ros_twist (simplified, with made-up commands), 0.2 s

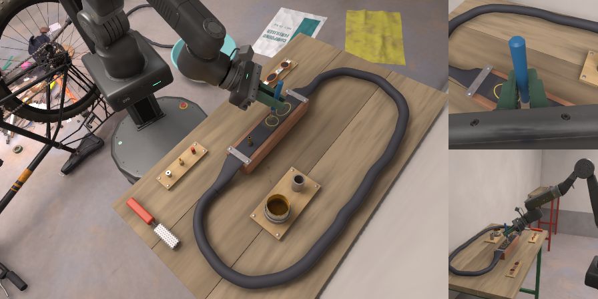R 656 221 920, 61 58 -54, 69 -73 -1, 12. Camera 995 -109 1462, -48 23 -84, 57 82 -11

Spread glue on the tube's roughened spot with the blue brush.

twist: {linear: {x: 0.034, y: -0.145, z: 0.000}, angular: {x: 0.03, y: -0.03, z: 0.00}}
gripper: {position: 0.000}
